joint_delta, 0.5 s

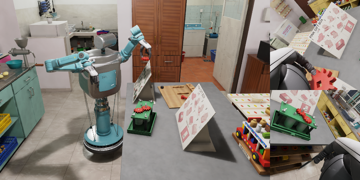R joints 149 71 -111 116 89 -79 45, 490 -331 245, 0 1 -100, 100 0 0, 42, tips 15 8 125, 15 86 125, 6 43 74. L joints 149 5 -111 53 104 -90 61, 594 84 395, 0 -1 -100, -94 -33 1, 30, tips 15 -15 124, 16 -76 126, 6 -44 63. Torso joints 230. Base. Camera 1803 -1050 854, -70 59 -41, 65 76 -1

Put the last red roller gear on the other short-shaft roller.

R500501500501500500500501t500499500i501500500m500500501 L396327632412361418663485t501486498i501514498m500500500 B500500500
